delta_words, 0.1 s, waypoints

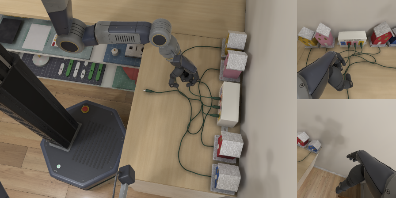R 3 639 -51, 0 100 0, 94 0 -33, 96, tips 15 -12 123, 21 106 124, 4 106 125, -13 107 122, -28 104 102. L 98 894 418, -16 86 -48, -95 -27 -18, 17, tips 17 -24 107, 17 -69 107, 6 -43 74, -10 -40 66, -22 -39 59. Base. Camera 971, -2 92 39, 100 3 0

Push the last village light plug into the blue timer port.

R right 0 tipaway 0 L left 32 down 1 away 9 cw 21 tipright 3 open 1t500500500i500499501m500500499r500500500l500500500 B500500500
